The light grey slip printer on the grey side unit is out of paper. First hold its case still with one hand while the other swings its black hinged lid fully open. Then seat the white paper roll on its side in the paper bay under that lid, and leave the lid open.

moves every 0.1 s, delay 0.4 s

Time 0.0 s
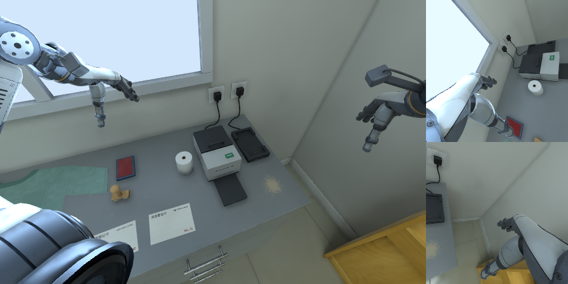C548 R595579330500600500541500591096t515488623i521606624m504606625r487607622l472604602e601561248 L438573345499600500458500409096t515512623i521394624m504394625r487393622l472396602e398565278

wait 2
L501502501500499500500
L501504501499498500500
L502507502498497499500e502504502
L503509503497496499500e503506504
L504512504497494499500e504506505
L506514504497493498500e504507504
L508516505497493498500e505508505
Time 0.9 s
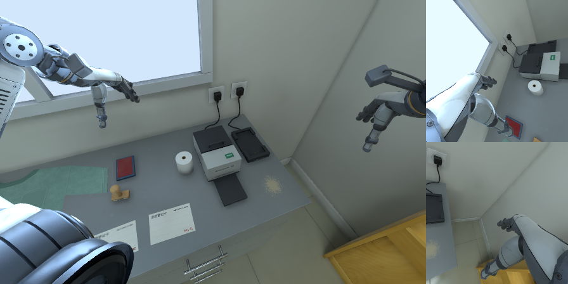C548 R595579330500600500541500591096t515488623i521606624m504606625r487607622l472604602e601561248 L438574345499600499459499409096t515512623i521394624m504394625r487393622l472396602e398565278

L510518506496492499500e506508507
L512518506496491499500e507508508
L514519506496491499500e508509509
L516519507497492499500e509510510
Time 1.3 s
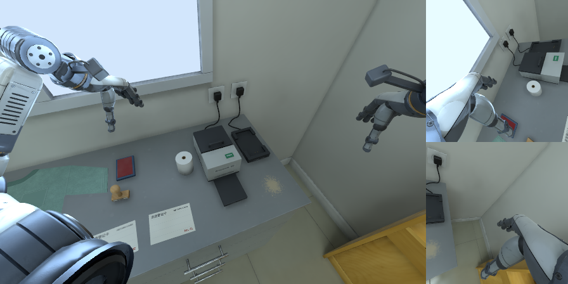C548 R595579330500600500541500591096t515488623i521606624m504606625r487607622l472604602e601561248 L440580346502600494468495405096t515512623i521394624m504394625r487393622l472396602e400568280

L519518507498492499500e510509511
L521517507498491499500e511508512
L522517507499492500500e512507513
L524515507500493501500e512506514
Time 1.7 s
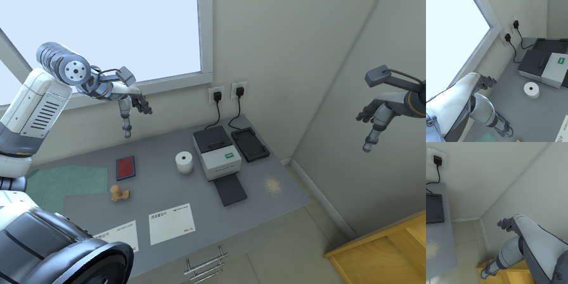C548 R595579330500600500541500591096t515488623i521606624m504606625r487607622l472604602e601561248 L446588349504599489480490402096t515512623i521394624m504394625r487393622l472396602e403572283

L525513507501493501500e512505514
L526511507502493501500e513504514
L526509506503494501500e513502514
L525507505504495501500e512501513
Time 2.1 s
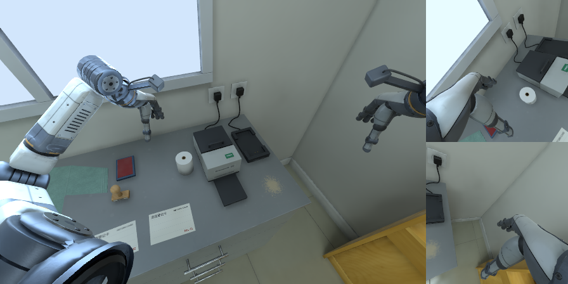C548 R595579330500600500541500591096t515488623i521606624m504606625r487607622l472604602e601561248 L455596352506599487492487401096t515512623i521394624m504394625r487393622l472396602e407575289

L524506505505495501500e512500513
L523504505505496501500e511498513
L521502505506497501500e511496512
L519501504506497501500e509496510
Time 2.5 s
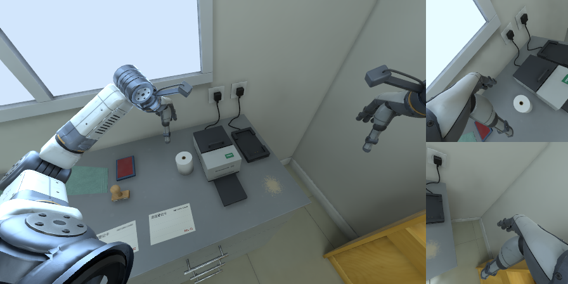C548 R595579330500600500541500591096t515488623i521606624m504606625r487607622l472604602e601561248 L466600355505599491502491400096t515512623i521394624m504394625r487393622l472396602e413576295

L517500503506498501500e509496509
L515499503505498500500e508497508
L513499503505498500500e507497507
L509499502504499500500e506496506
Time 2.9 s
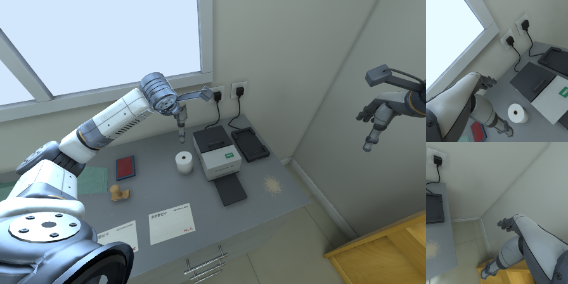C548 R595579330500600500541500591096t515488623i521606624m504606625r487607622l472604602e601561248 L476602357503600500508499400096t515512623i521394624m504394625r487393622l472396602e418576301

L507498501503499500500e503497504
L504499501e502498503
L502500500501500500500
hold
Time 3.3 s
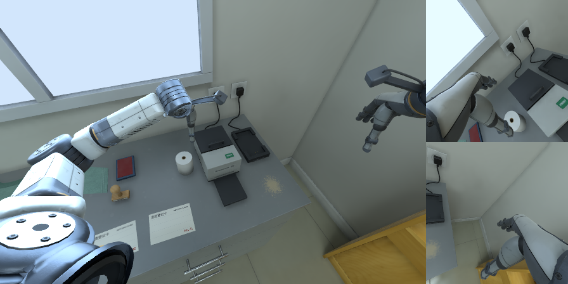C548 R595579330500600500541500591096t515488623i521606624m504606625r487607622l472604602e601561248 L481602358503600506511506401096t515512623i521394624m504394625r487393622l472396602e422574305

hold
hold
R493504500501498500500t500505501i500495501m500495500r500495500l500497502 L502501501t500490501i500510501m500511500r500511500l500508504
R485509501503495500500 L504503502500499500500t500489501i500512501m500512500r500512500l500509505
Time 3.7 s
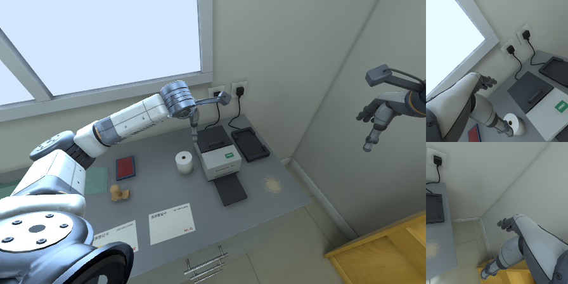C548 R595579330500600500541500591096t515488623i521606624m504606625r487607622l472604602e601561248 L483601359502599510512509401096t515512623i521394624m504394625r487393622l472396602e423573306

R475516502506491499500 L506505502500498500500t500487501i500513501m500512500r500512500
R465522502508488499500 L508506502500497500500t500488500i500511500m500512500r500512500l501507503
R459526502509486500500 L510508503500497499500t500488500i500511500m500512500r500512500l501509503
R457527503509486500500 L510509503501497499500t500488500i500510500m500512500r500512500l500510502
R456528503510486499500 L510509503501496500500t500489500i500511500m500512500r500512500l500513501
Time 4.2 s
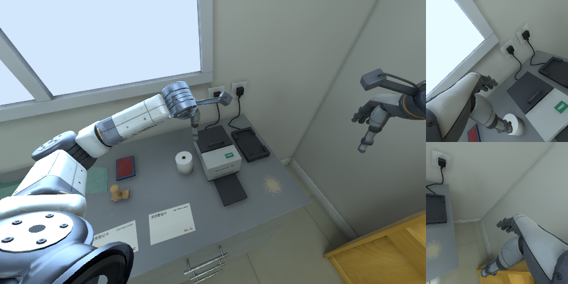C548 R593580330500600501539499592096t515491624i521602625m504604625r488604622l472603603e601562247 L484601359502599510512509401091t515507624i521401626m504400625r488399622l472400605e424574306

R455529503510485499500 L510509503501496500500t500490500i500512500m500512500r500512500l500511500
R456528503510485500500 L511508503501497499500t500491500i500512500m500512500r500512500l500511500
R457527503509485500500 L510508503500497499500t500491500i500506500m500505500r500505500l500510500
R456528503509484499500 L511509503500497499500t500492500i500506500m500505500r500505500l500504500
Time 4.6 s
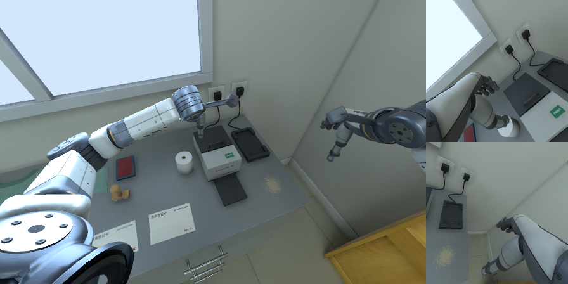C548 R575591332499599515519485597093t515493624i521601625m504602625r487602622l472601604e600572244 L488605360503599510517510402058t515490624i521417626m504417625r488416622l473413609e429576308

R457528503510485499500e487519498 L510508504501496500500t501492498i500507498m500504499r500503500l500504500
R456529503510485500500e486519498 L510508504501496500500t500497500i500503500m500503500
R457528503510485500500e484519500 L511508503501497499500t501488497i500507498m500503499
R457529503510485500500 L511508503500497499500t499501501i500498501m500500501
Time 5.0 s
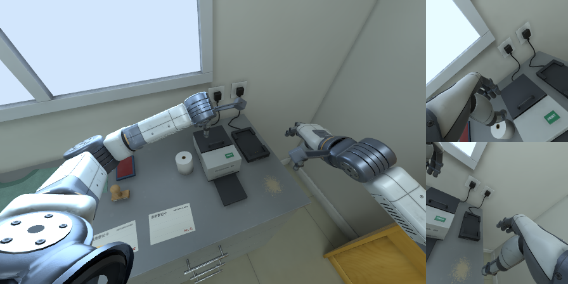C548 R556603333495596529497471596093t515493624i521601625m504601625r487602622l472601604e596582241 L493609362503599511522510403033t515478625i521430626m504430625r488430622l472427610e434579309

R457529503509485499500 L510508503500497499500
R459527503509486499500 L510508503501497499500i500496501m500499500
R462524503509487500500 L509508503501497500500
R471519502507490500500 L507506502500497500500t500501500
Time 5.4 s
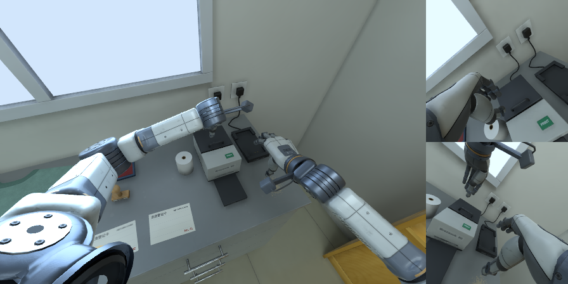C548 R536615335488590541476457587093t515493624i521601625m504601625r487602622l472601604e590590241 L497612363503599513527512404020t516470624i521436625m504434625r488433622l472431610e440582310

R482512502504494500500 L505503502
R491506501 L502502501
hold
hold
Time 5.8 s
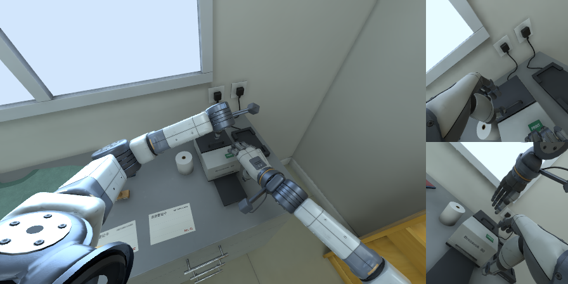C548 R518627337479584550458446573093t515493624i521601625m504601625r487602622l472601604e581597243 L501616365503599514531512406023t515472625i521434625m504434625r488433622l472431610e445584310

hold
hold
R500503500 L500504500
R500507500501499500500 L500510501501500500500
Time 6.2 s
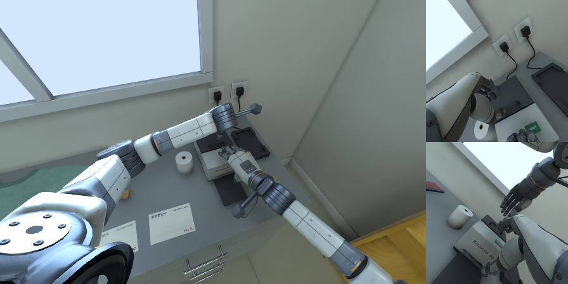C548 R513630337477582552454444569093t515493624i521601625m504601625r487602622l472601604e578599244 L503617365503599513533512406024t515473624i521434625m504434625r488433622l472431610e447584310

R500511500 L500516502
R500514501501499500500 L500519502
R500514501 L499519502500501500500
R500513500 L500517502
R499510500 L500514502
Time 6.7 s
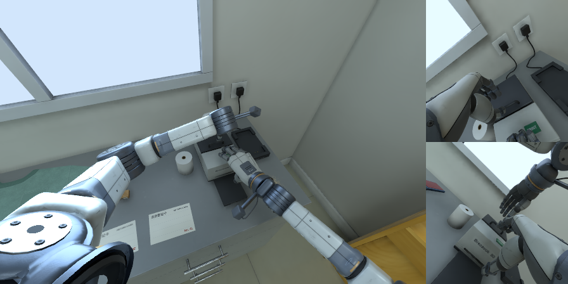C548 R513632337476582552453443568093t515493624i521601625m504601625r487602622l472601604e578599244 L502620366503599514533513406024t515473624i521434625m504434625r488433622l472431610e447585310

R500509500 L501511502
R500506500 L500508502
R501505500 L500506501
R500502500 L500504500
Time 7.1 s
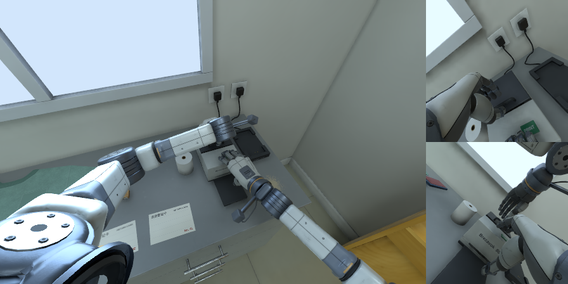C548 R513638338476582553453443567093t515493624i521601625m504601625r487602622l472601604e576601243 L502628366503599514532512406024t515473624i521434625m504434625r488433622l472431610e446587308

hold
hold
hold
R500501500
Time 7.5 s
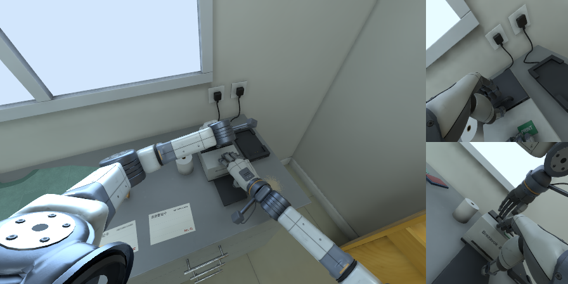C548 R513640338476582553453443567093t515493624i521601625m504601625r487602622l472601604e575602243 L503631367503599514532513406024t515473624i521434625m504434625r488433622l472431610e447589307

R500504500
R500506500
R500507500
R500508500
R500508500i500498501m500499500
R500508500i500497501m500498500
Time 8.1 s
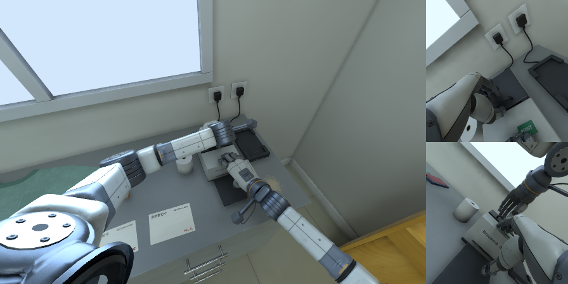C548 R512641338476581553453443567093t515493624i521601625m504601625r487602622l472601604e574602242 L502631367503599514532512406024t515473624i521434625m504434625r488433622l472431610e447589307

R500508500
Ri501495502m500497501
Ri501494502m501496501
hold
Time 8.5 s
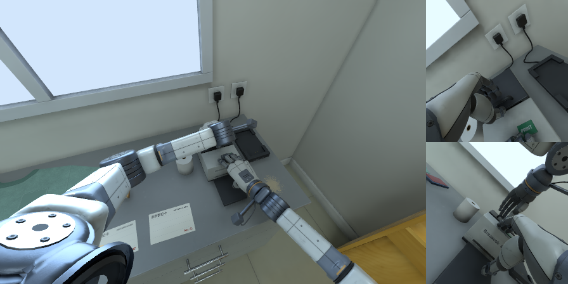C548 R512642338475580554453441566095t515493624i521603624m504603625r487602622l472601604e573603242 L502631367503599514532513406024t515473624i521434625m504434625r488433622l472431610e447589307

Ri501493502m501495501
R500508500i501493502
Ri501492502 Lt500495500i500505500m500504500r500505500l500506500
R500509500m500495501
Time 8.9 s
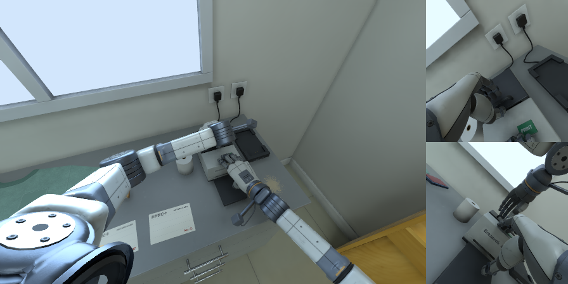C548 R512642338474580555454440565095t515493624i521604625m504603625r487602622l472601604e573603242 L502631367503599514532513406024t515473624i521434625m504434625r488433622l472431610e447589307

R500510500i501492502 Lt500495500i500506500m500504500r500505500l500506500
Ri501492502m500495501 Lt500495500i500506500m500504500r500505500l500506500
Ri501491502 Lt500496500i500506500m500504500r500505500l500506500
Rm501494501 Lt500495500i500506500m500504500r500505500l500506500
Lt500495500i500506500m500505500r500506500l500506500
Ri501491502 Lt500500499i500501499m500505500r500505500
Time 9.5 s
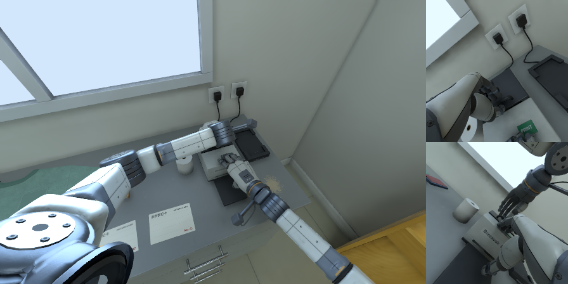C548 R512642338474579555454440565094t515493624i521603625m504602625r487602622l472601604e573603242 L502631367503599514532513406015t515468624i521439626m504437625r488438622l472437610e447589308

Lt500500499i500501499m500505500r500505500
Ri500490502 Lm500502500r500500499
Lt501485496i499510497m500502498r500503498l501503500
Lt503473490i499516495m500505497r501505498
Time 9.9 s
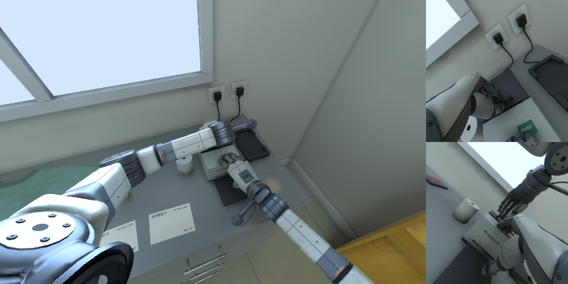C548 R512642338474579555454440565094t515493624i521602625m504602625r487602622l472601604e573603242 L502631367503599514532513406006t515464625i521444626m504442625r487444622l472444610e447589308

Lt504465483i498521491m501508495r501505498
hold
L500499501r501505498
Ri500490503 L500497502499500499500
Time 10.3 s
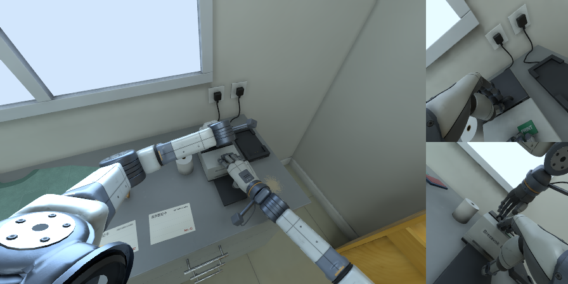C548 R512641338474579555454439565093t515493624i521602625m504601625r487602622l472601604e573603242 L502631367503599514532513406006t515466624i521444626m504445626r487445622l472447610e447589308

L500494504497500498500
Rm500495501 L499491506496500498500
R501511499 L498486509494500497500
Ri501489502 L497479513492500496500
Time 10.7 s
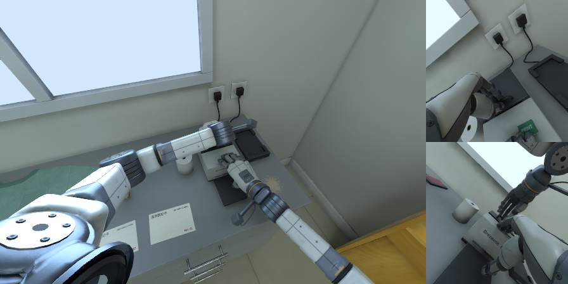C548 R512641338474579555454439565093t515493624i521602625m504601625r487602622l472601604e573603242 L502631367503599514532512406002t515463624i523446626m505445625r488446622l473449610e447589307

L493481515490500497500t504473486i497514493m500504498
Ri501488502m501494500 L495486515488500496500i497515493l500498500
L500501501500500500500r500501500
Ri501488502 Lt505477488
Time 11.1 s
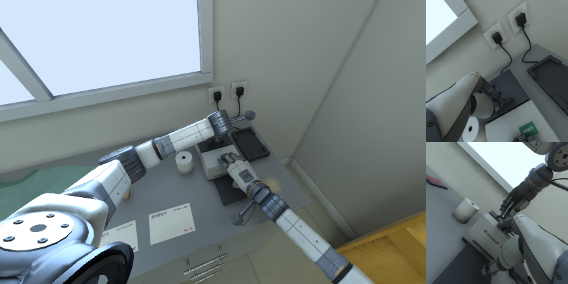C548 R512641338474579555454440565094t515493624i521602625m504602626r487602622l472601604e573603242 L502626369507600506532504405000t514455621i522451624m505449623r488450620l473449610e447587309

Lm500506498
Li499517492r500501500
Rm501494501
Ri501488503 Lt506478487i500516492m500506497
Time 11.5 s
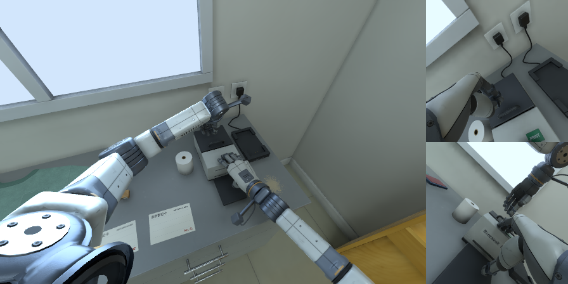C548 R512642338474579555454440565094t515493624i521602625m504601625r487602622l472601604e573603242 L501624371509600499532496405000t513453621i521450625m505447623r488451620l473448610e448583311

Lt504485492i501512495m499504499
Ri501487503 Lt504494496i503507498m499501500r500499501
Lt503502500i504502500m499498501r499498501
Lt501506501i500499501
Lm500498501
